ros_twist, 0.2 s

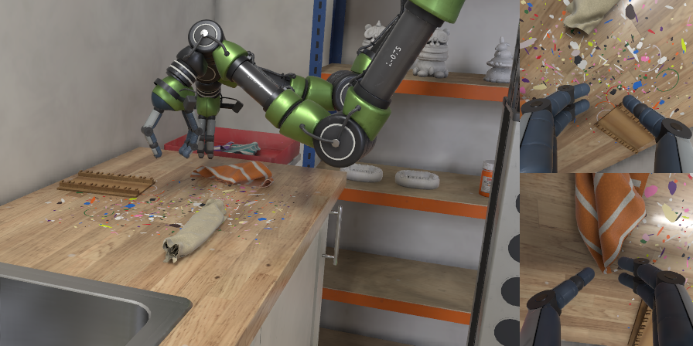R 614 -32 981, 1 0 -100, -29 96 0, 29, tips 0 -24 145, 12 23 147, -12 23 146. L 601 201 1032, 3 -1 -100, 70 71 2, 42, tips 0 30 145, 12 -29 147, -12 -29 147. Base. Camera 76 1323 1330, 27 -92 -27, -95 -29 5

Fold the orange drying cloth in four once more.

right_twist: {linear: {x: 0.013, y: 0.001, z: -0.010}, angular: {x: 0.02, y: 0.02, z: -0.08}}
right_gripper: {position: 0.030}
right_thumb: {thumb_x: 0.000, thumb_y: 0.000, thumb_z: 0.000}
right_index: {index_x: 0.000, index_y: 0.000, index_z: 0.000}
right_middle: {middle_x: 0.000, middle_y: 0.000, middle_z: 0.000}
left_twist: {linear: {x: -0.001, y: 0.003, z: -0.001}, angular: {x: 0.00, y: 0.00, z: 0.02}}
left_gripper: {position: 0.042}
left_thumb: {thumb_x: 0.000, thumb_y: 0.000, thumb_z: 0.000}
left_index: {index_x: 0.000, index_y: 0.000, index_z: 0.000}
left_middle: {middle_x: 0.000, middle_y: 0.000, middle_z: 0.000}
cmd_vel: {linear: {x: 0.000, y: 0.000}, angular: {z: 0.00}}
